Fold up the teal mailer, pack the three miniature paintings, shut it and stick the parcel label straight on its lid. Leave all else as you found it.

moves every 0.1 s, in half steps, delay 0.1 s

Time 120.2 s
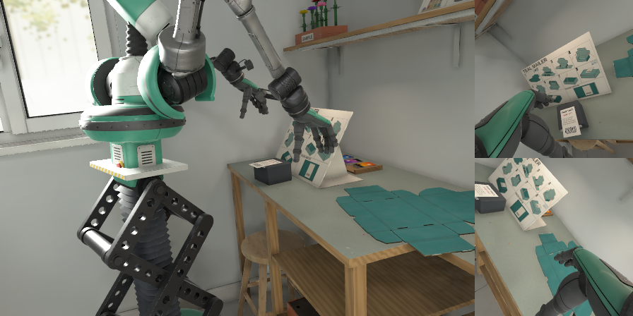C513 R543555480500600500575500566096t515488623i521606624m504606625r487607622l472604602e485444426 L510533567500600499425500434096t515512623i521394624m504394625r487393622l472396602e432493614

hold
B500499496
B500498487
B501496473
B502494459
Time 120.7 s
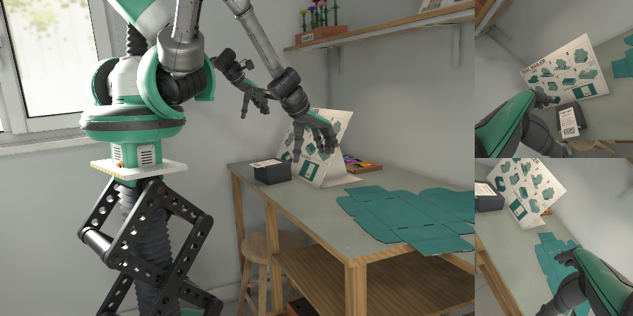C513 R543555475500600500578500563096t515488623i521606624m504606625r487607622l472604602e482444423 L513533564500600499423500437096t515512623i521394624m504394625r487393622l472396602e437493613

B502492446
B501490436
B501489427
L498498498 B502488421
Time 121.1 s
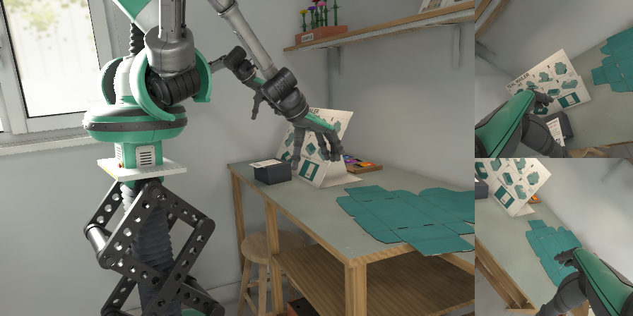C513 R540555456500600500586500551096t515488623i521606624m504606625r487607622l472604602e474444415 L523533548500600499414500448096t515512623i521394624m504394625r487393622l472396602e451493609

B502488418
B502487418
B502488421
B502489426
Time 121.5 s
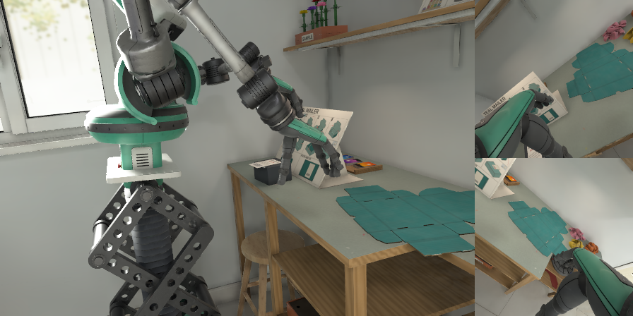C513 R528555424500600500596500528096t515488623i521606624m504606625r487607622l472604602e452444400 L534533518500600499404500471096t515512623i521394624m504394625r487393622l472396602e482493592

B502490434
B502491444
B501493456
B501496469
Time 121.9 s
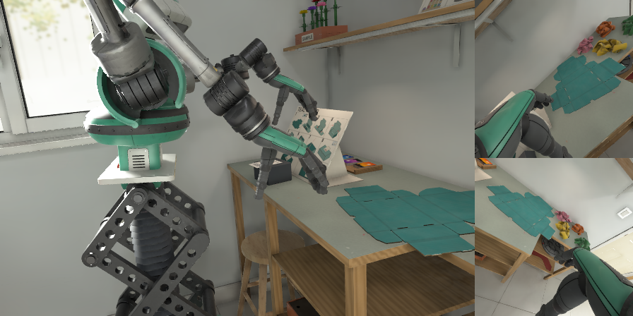C513 R516555406500600500599500513096t515488623i521606624m504606625r487607622l472604602e437444394 L537533497500600500401500487096t515512623i521394624m504394625r487393622l472396602e498493579

R499498503 B500498484
hold
hold
hold
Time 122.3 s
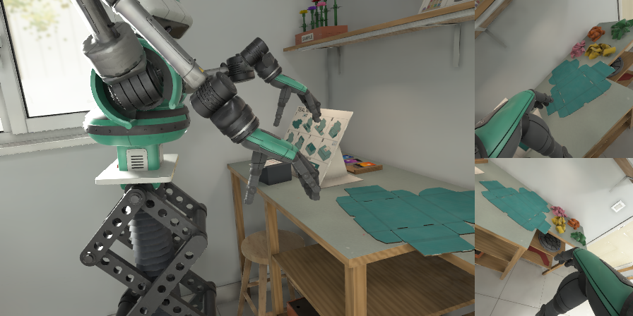C513 R513555403500600500600500510096t515488623i521606624m504606625r487607622l472604602e434444393 L537533493500600499400500490096t515512623i521394624m504394625r487393622l472396602e501493576

hold
hold
Lm500503500
Li498500500m500520498r500513501l500503502
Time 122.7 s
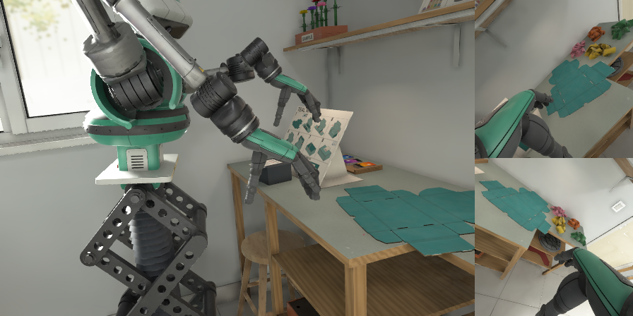C513 R513555403500600500600500510096t515488623i521606624m504606625r487607622l472604602e434444393 L537533493500600499400500490096t515512623i521394624m504394625r487393622l472396602e501493576

Li496500500m500547483r500540494l502524507
Li495500500m502555459r502560468l506556494
Lm502538455r503550451l507560465
Li498500500m502514469r503523455l504536454
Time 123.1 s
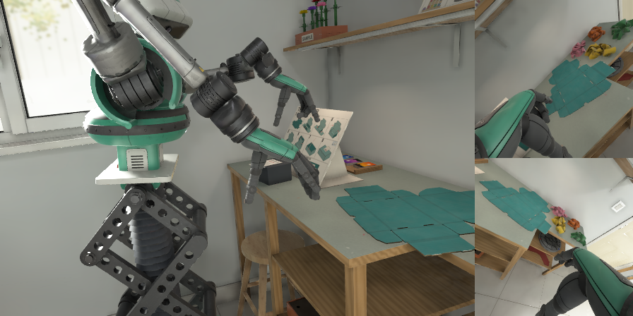C513 R513555403500600500600500510096t515488623i521606624m504606625r487607622l472604602e434444393 L537533494500600499401500490072t515512623i516395624m506454587r489456591l477453595e501493576

Ll501508468
Lm500500496l500499487
Lr500500497l501499495
hold
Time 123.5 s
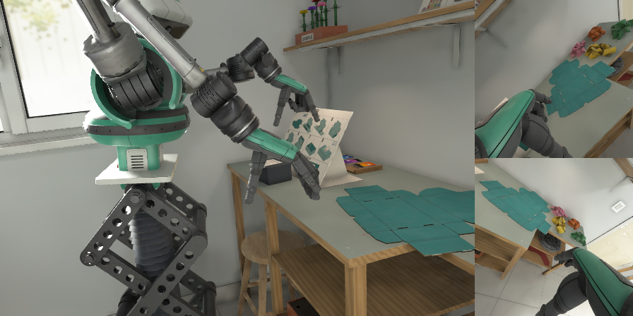C513 R513555403500600500600500510096t515488623i521606624m504606625r487607622l472604602e434444393 L537533494500600499401500490072t515512623i515394624m506456575r490460568l478461562e501493576

L504502494497500499500
L509506485492498497500l500500499e503522497
L515512479485498495500e503538497
L521516472480496493500e502552495
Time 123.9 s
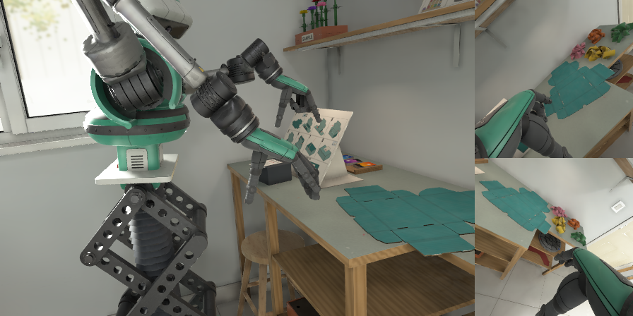C513 R513555403500600500600500510096t515488623i521606624m504606625r487607622l472604602e434444393 L538534491501600496401501489072t515512623i515394624m506456575r490460566l479461560e501494576

L525518466475494493500e501562493
L530520462470492491500e498574490
L534524462468490490500e493586488
L539526464465486489500e486596486
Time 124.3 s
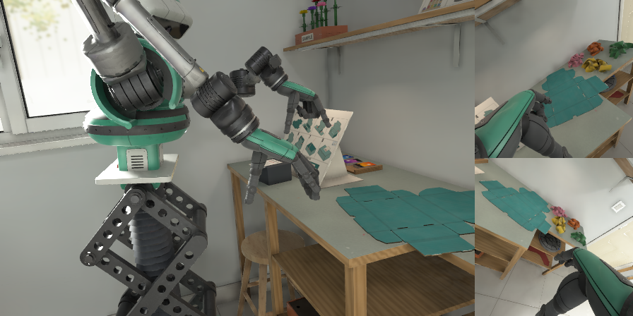C513 R513555403500600500600500510096t515488623i521606624m504606625r487607622l472604602e434444393 L545538483508597476401504484072t515512623i515394624m506456575r490460566l479461560e501511573

L542532470462482487500e478602483
L544538480460478488500e467608483
L544542491462474487500e457608481
L543548504465470489500e447608481
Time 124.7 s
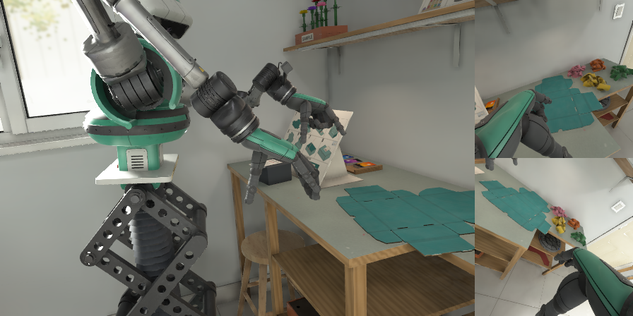C513 R513555403500600500600500510096t515488623i521606624m504606625r487607622l472604602e434444393 L554545478520587454405505469072t515512623i515394624m506456575r490460566l479461560e495531570

L541556515468468490500e439604478
L535566527472466490500e431598479
L529572538477466492500e424588478
L521576545482466492500e421580476
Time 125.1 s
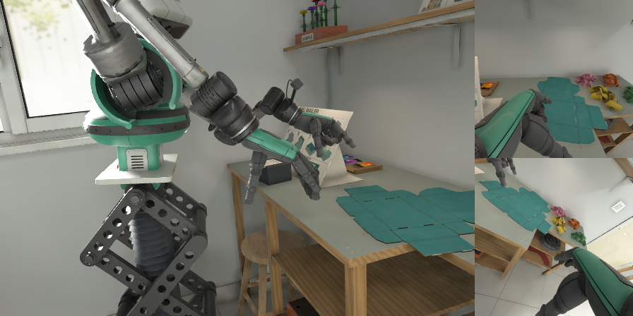C513 R513555403500600500600500510096t515488623i521606624m504606625r487607622l472604602e434444393 L562557482536575445415502448072t515512623i515394624m506456575r490460566l479461560e482550565

L512580549487468495500e422568478
L504582550492470497500e424560479
L496574549495472498500e429548480
L491568547497476497500e435538484
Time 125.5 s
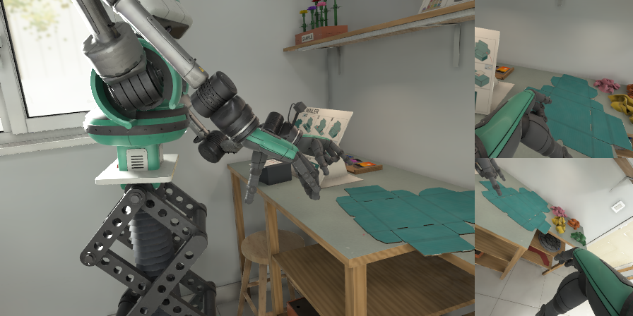C513 R513555403500600500600500510096t515488623i521606624m504606625r487607622l472604602e434444393 L564573493548571448427499431072t515512623i515394624m506456575r490460566l479461560e467562561

L488558540499482498500e444528486
L489546531502486499500e459520489
L491532521502490499500e472512490
L496518510500494500500
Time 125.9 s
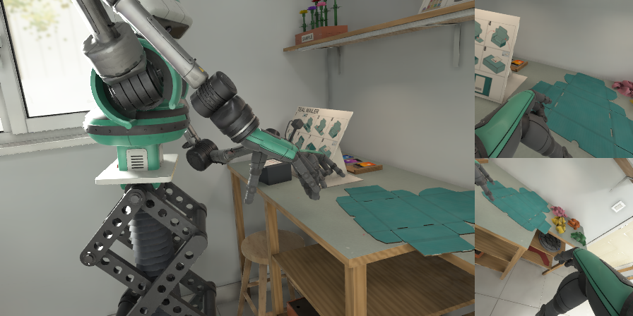C513 R513555403500600500600500510096t515488623i521606624m504606625r487607622l472604602e434444393 L562582499554571454435500424072t515512623i515394624m506456575r490460566l479461560e458567559

hold
hold
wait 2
R502500499
R507500497499498498500
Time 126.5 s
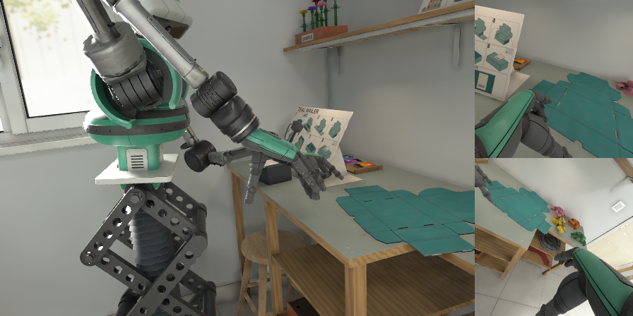C513 R513555403500600500600500510096t515488623i521606624m504606625r487607622l472604602e434444393 L562583500554571454436500424072t515512623i515394624m506456575r490460566l479461560e457567559

R516500496498498496500
R523502493498496494500
R531502491497496493500
R538504488494494492500
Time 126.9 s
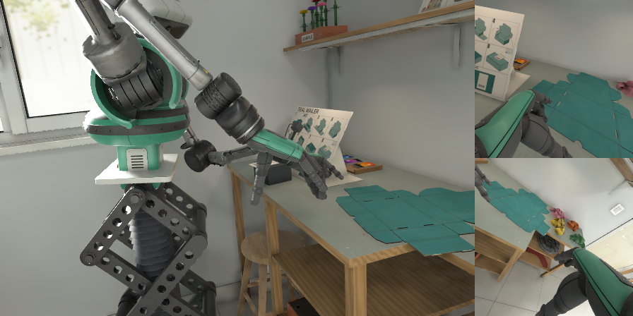C513 R518556402503600498599497512096t515488623i521606624m504606625r487607622l472604602e435447389 L562583500554571454436500424072t515512623i515394624m506456575r490460566l479461560e457567559

R547504487494494490500
R554506484493494488500
R563504485494494485500
R569506484493494483500e515566453
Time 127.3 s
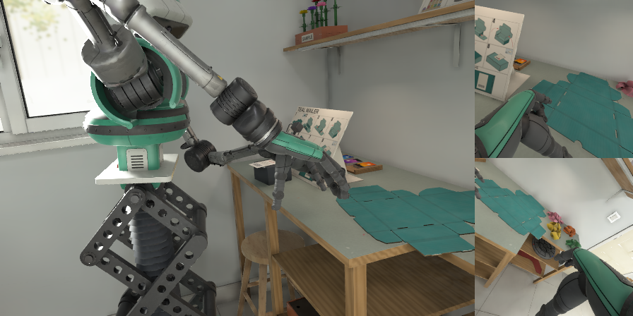C513 R529557398511599494598490517096t515488623i521606624m504606625r487607622l472604602e438456382 L562583500554571454436500424072t515512623i515394624m506456575r490460566l479461560e457567559

R574506485491496484500e518576454
R579508487491496484500e522584454
R583510487491498482500
R589510489491498482500
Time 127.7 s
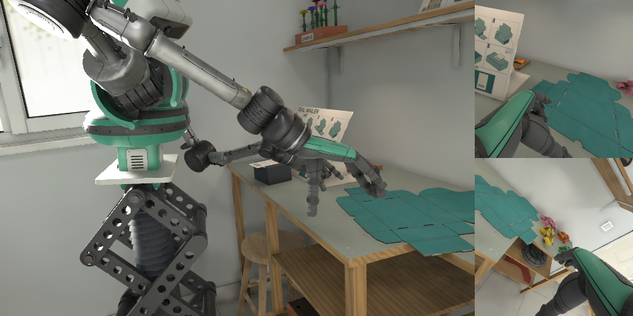C513 R544559395522597489596481520096t515488623i521606624m504606625r487607622l472604602e443471373 L562583500554571454436500424072t515512623i515394624m506456575r490460566l479461560e457567559

R592512492491500482500e542600472
R594514496491502482500e545606479
R594518502491504484500e554612489
R594522507492506486500
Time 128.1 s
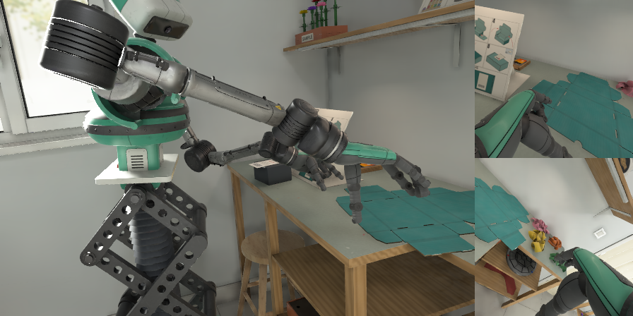C513 R561562394531594484594473521096t515488623i521606624m504606625r487607622l472604602e449486369 L562583500554571454436500424072t515512623i515394624m506456575r490460566l479461560e457567559

R592522514493508488500
R589526522492508490500
R586528529493510494500
R581532540496510495500
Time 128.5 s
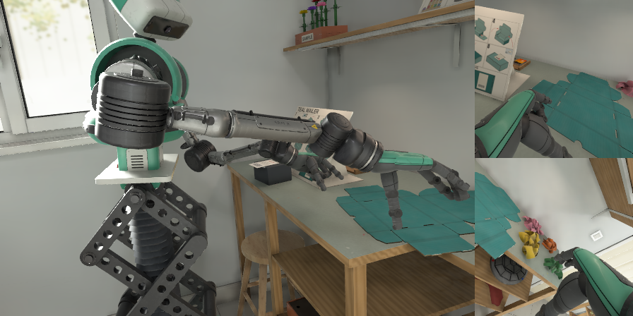C513 R581568398535591477593468517096t515488623i521606624m504606625r487607622l472604602e465513373 L562583500554571454436500424072t515512623i515394624m506456575r490460566l479461560e457567559

R576532548499510498500
R572530559502510499500e570582564
R566528570505512502500e567578574
R559526580510512504500e561572581
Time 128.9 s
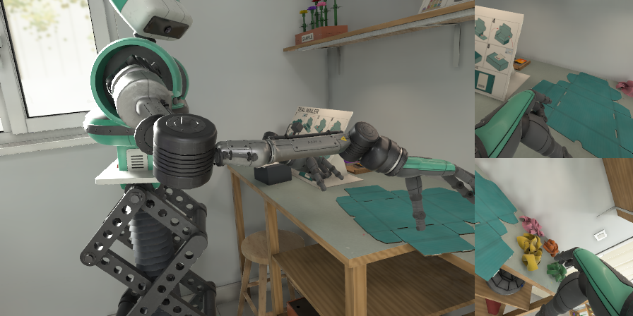C513 R596575409533591476594469510096t515488623i521606624m504606625r487607622l472604602e479529385 L562583500554571454436500423072t515512623i515394624m506456575r490460566l479461560e457567559

R551522587513512505500e559560586
R543522593514510507500e555550590
R535522600516510508500e549542592
R528522603518508512500e545532592 L498500501
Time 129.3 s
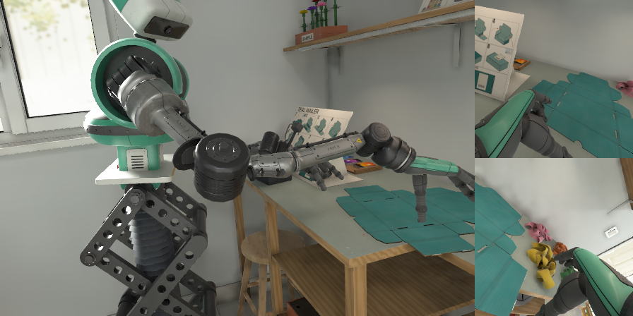C513 R604580428526595483597474500096t515488623i521606624m504606625r487607622l472604602e490540403 L562583500554571454436500423072t515512623i515394624m506456575r490460566l479461560e458567559

R519522605516508513500e540524592
R511520606514506514500e534518588
R504516604512504514500e528512584
R500514600513502516500e524508579
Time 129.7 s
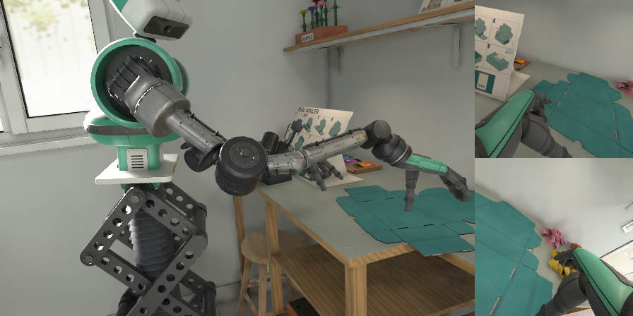C513 R607585449515599492599484494096t515488623i521606624m504606625r487607622l472604602e497544420 L562583500554571454436500423072t515512623i515394624m506456575r490460566l479461560e457567559

R496512595512500514500e520502574
R491512588511500515500e516500565
R488506581507500512500e512496556
R488506570506498510500e509496548
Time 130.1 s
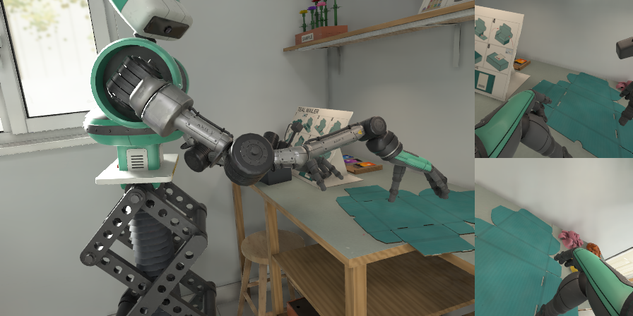C513 R605587465506600499600494493096t515488623i521606624m504606625r487607622l472604602e500544431 L562583500554571454436500424072t515512623i515394624m506456575r490460566l479461560e457567559

R490502558506498508500e506496541
R490502543506498508500e505496533
R491502532
R494500518502500504500
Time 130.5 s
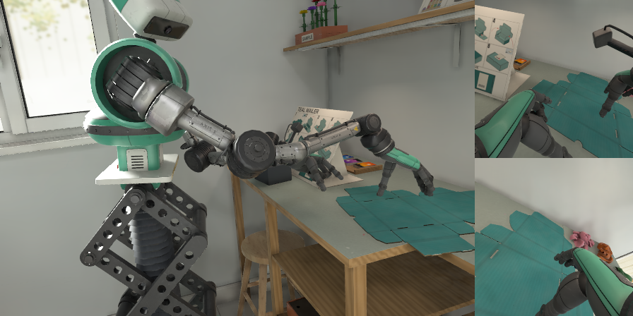C513 R603588477500600503600500494096t515488623i521606624m504606625r487607622l472604602e501543441 L562583500554571454436500424072t515512623i515394624m506456575r490460566l479461560e457567559

R497500508
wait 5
R499500498
hold
hold
hold
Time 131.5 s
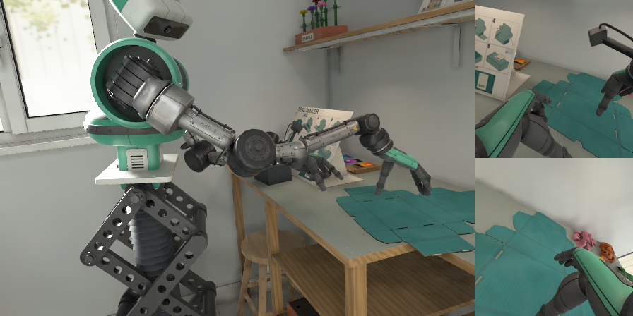C513 R602588478499600503600501494096t515488623i521606624m504606625r487607622l472604602e502543441 L562583500554571454436500424072t515512623i515394624m506456575r490460566l479461560e457567559

R498522501t500501500i500499500r500497500l500498501
R496546500t500509502i500496501m500497500r500494500l500496502
R494562500500498500500t500501501i500499501m500498500r500498500l500499500
R494556502t500503501i500497501m500495500r500498500l500499501
R496544502t500512502i500492502m500497500l500499501
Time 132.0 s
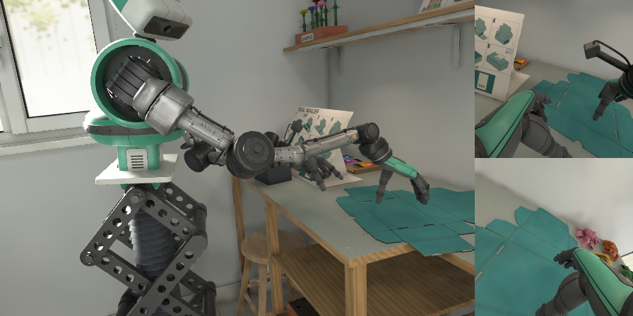C513 R602597478499600503600502494096t515492624i521604625m504604625r488603622l472602603e500545442 L562583500554571454436500424072t515512623i515394624m506456575r490460566l479461560e457567559

R498528501t500526503i500486503m500495501r500498500
R500518500t500499500i500503499m500499500l500499500
R500516500t500501500i500506499m500497500
R500518500t500485497i500511497m500501499
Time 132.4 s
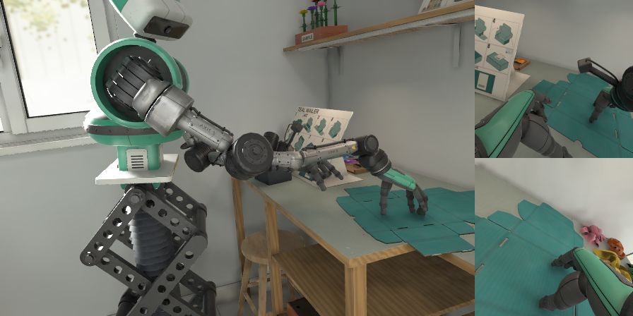C513 R601603478499600503600501495077t515504627i521592628m504600626r488601622l472599605e500545443 L562583500554571454436500424072t515512623i515394624m506456575r490460566l479461560e457567559

R500520500m500501500
Rt500496499i500504499m500500501
Rt500505501i500499500m500499501
Rt500505501i500498501m500500501
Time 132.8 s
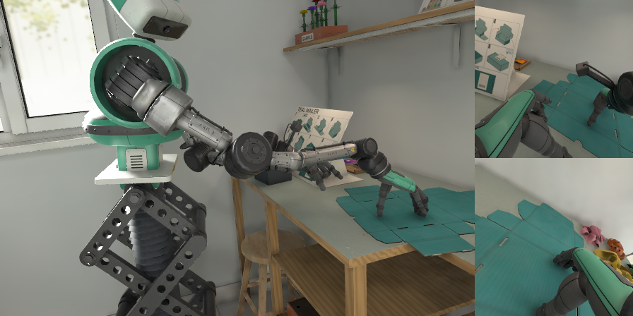C513 R602603478501600503600499494089t515496625i521601626m504598624r488601622l473597606e500545444 L561583500554570454436500424072t515512623i515394624m506456575r490460566l479461560e457567559

Rt500502501i500499500
Rt500501500i500501500m501501501
R484516494502494504500t501500500i500501500
R466514486500480504500
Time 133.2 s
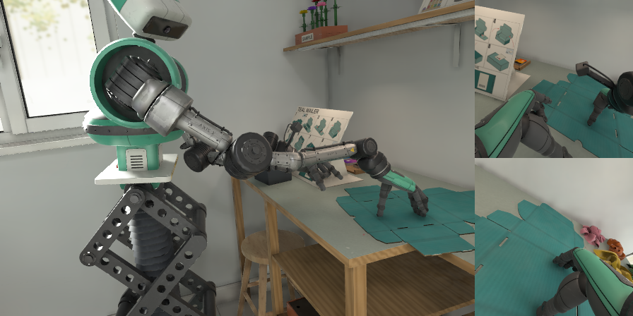C513 R602603478501600503600499494087t515496625i521597627m503598624r488601622l473597606e500545444 L561583500554571454436500424072t515512623i515394624m506456575r490460566l479461560e457567559

R449512480500470504500
R441512479500466504500t499499500
R440512480500466504500t499504501i500499500m500495501
R440510480499466503500t499506501i500498501
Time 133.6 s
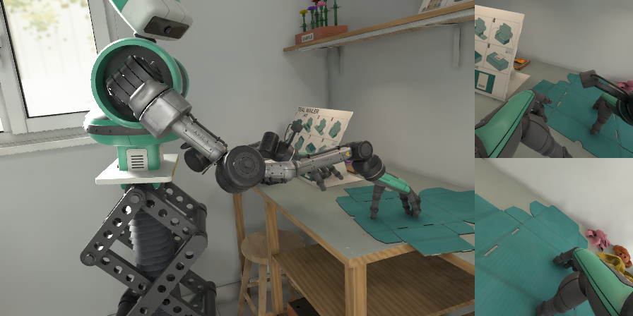C513 R593603475500600503599500514089t516498625i521599626m504604625r488601622l473597606e492553432 L561583500554571454436500424072t515512623i515394624m506456575r490460566l479461560e457567559

R440512481499466503500t499509501i500496501m500493501
R440512481501466502500
R440514481501466502500t497484497i500504498m500502500
R440514480501466502500t498477496
